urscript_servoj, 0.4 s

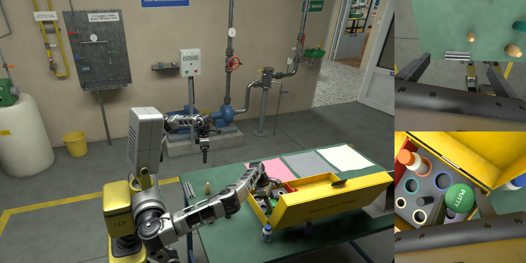R joints 103 1 -113 47 -93 82 90, 636 -100 114, 32 -32 -89, -70 -71 0, 51. L joints 115 51 -84 104 -67 110 46, 391 221 252, 0 0 -100, -21 -98 0, 110. Torso joints 367. Base. Camera 27 -861 1037, 26 83 -49, 95 -30 -2
servoj([1.7898, 0.0249, -1.9652, 0.8278, -1.6219, 1.4304, 1.5779]) # right
rq_move(137) # right
servoj([2.0051, 0.8845, -1.4740, 1.8207, -1.1769, 1.9122, 0.8049]) # left
rq_move(0) # left
set_torso([0.367])
set_base([0.000, 0.000, 0.0000])

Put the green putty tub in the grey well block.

servoj([1.7747, 0.0271, -1.9713, 0.8378, -1.6310, 1.4159, 1.5918]) # right
rq_move(160) # right
servoj([2.0053, 0.8849, -1.4739, 1.8216, -1.1769, 1.9120, 0.8053]) # left
